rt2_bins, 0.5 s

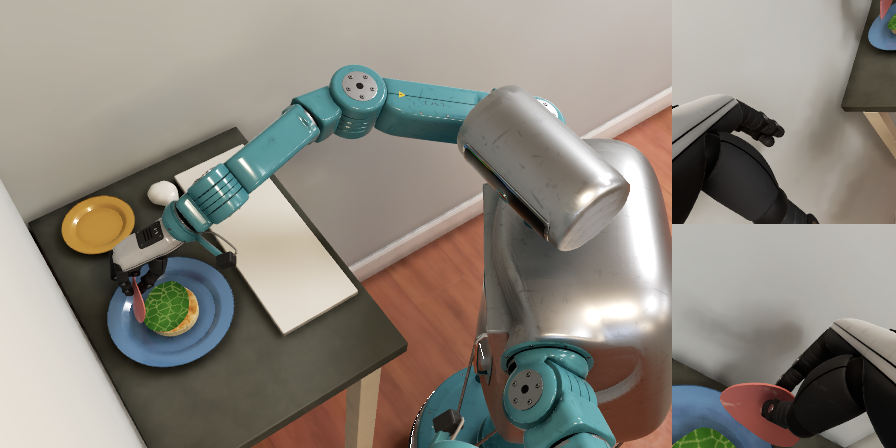R 726 76 111, 28 13 -95, 87 39 31, 0, tips 16 37 123, 17 52 126, 7 44 67. L 377 442 268, 0 0 -100, -100 0 0, 96, tips 15 12 123, 21 -106 124, 4 -106 125. Base. Camera 358 676 1156, 5 -58 -81, -100 -9 0

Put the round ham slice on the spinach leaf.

0 121 125 109 128 128 128 255 128 128 128 128 128 128 128 128 128 128 128 128 128 128 128 0 128 128 128 128 128 128 128 128 128 128 128 128
